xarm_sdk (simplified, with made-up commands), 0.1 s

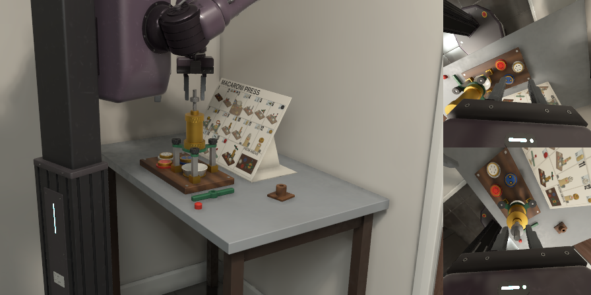R 351 1 279, -1 0 -100, 72 -70 -1, 37. L 387 201 243, -1 0 -100, 72 70 -1, 47. Base. Camera -910 -1163 630, 74 61 -29, 64 -76 2
right.set_servo_cartesian([350.6, 0.8, 279.0, -179.6, 0.1, 45.7])
right.set_gripper_position(285)
left.set_servo_cartesian([386.7, 201.4, 242.9, -179.6, -0.1, 134.2])
left.set_gripper_position(367)
base.move(0.0, 0.0, 0.0)

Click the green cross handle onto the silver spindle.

right.set_servo_cartesian([350.8, 1.0, 285.3, -179.6, 0.2, 45.9])
left.set_servo_cartesian([386.6, 201.5, 242.9, -179.7, -0.1, 134.2])
